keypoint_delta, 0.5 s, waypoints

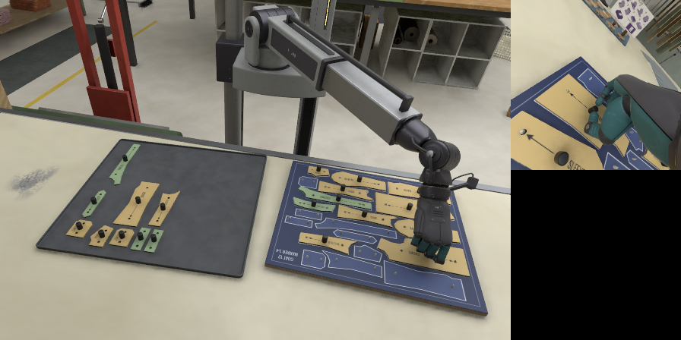R 424 659 533, 0 100 0, -14 0 -99, 0, tips 18 32 104, 19 62 105, 7 32 73, -8 30 66, -18 31 59. Base. Camera 685, 2 62 78, 100 -4 0

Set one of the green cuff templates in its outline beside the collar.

R438485504504500507497500493t499497500i499505501m499503512r499501509l500501511 B500500500
